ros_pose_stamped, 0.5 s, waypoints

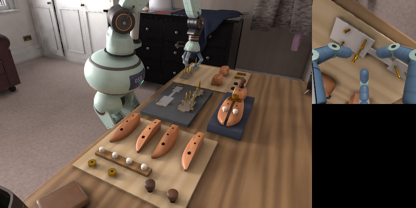R 250 282 56, 0 -19 -98, 0 98 -19, 47, tips 0 -32 133, 27 16 133, -27 16 133. Base. Camera 698 -959 538, -42 76 -49, 88 48 0
pose: {position: {x: 0.2497, y: 0.2825, z: 0.0560}, orientation: {x: -0.001, y: -0.995, z: 0.095, w: 0.001}}
gripper: {position: 0.0473}
thumb: {thumb_x: 0.0000, thumb_y: -0.0317, thumb_z: 0.1327}
index: {index_x: 0.0271, index_y: 0.0163, index_z: 0.1329}
middle: {middle_x: -0.0271, middle_y: 0.0162, middle_z: 0.1325}
base: {forward: 0.0000, left: 0.0000, turn_left: 0.000}

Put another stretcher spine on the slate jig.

pose: {position: {x: 0.2503, y: 0.2853, z: 0.0122}, orientation: {x: -0.005, y: -0.996, z: 0.094, w: -0.001}}
gripper: {position: 0.0471}
thumb: {thumb_x: 0.0000, thumb_y: -0.0316, thumb_z: 0.1327}
index: {index_x: 0.0271, index_y: 0.0164, index_z: 0.1322}
middle: {middle_x: -0.0270, middle_y: 0.0162, middle_z: 0.1326}
